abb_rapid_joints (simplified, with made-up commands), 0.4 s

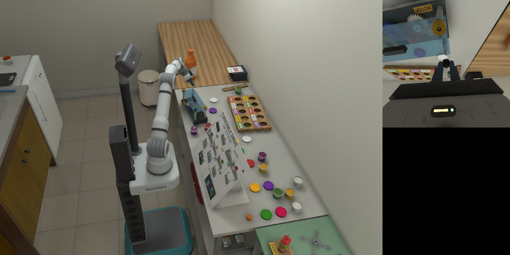R joints -70 48 61 -30 61 78, 401 656 181, 49 5 -87, -9 100 1, 15. Torso joints 606. Base. Camera -8 -1206 1462, 16 72 -67, 98 -20 1
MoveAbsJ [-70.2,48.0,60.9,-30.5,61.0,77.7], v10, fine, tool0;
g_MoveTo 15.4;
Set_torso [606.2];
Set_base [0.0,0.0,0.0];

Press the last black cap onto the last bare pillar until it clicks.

MoveAbsJ [-70.2,48.9,62.2,-31.1,59.1,79.0], v50, fine, tool0;
g_MoveTo 7.2;
Set_base [0.2,0.0,0.0];
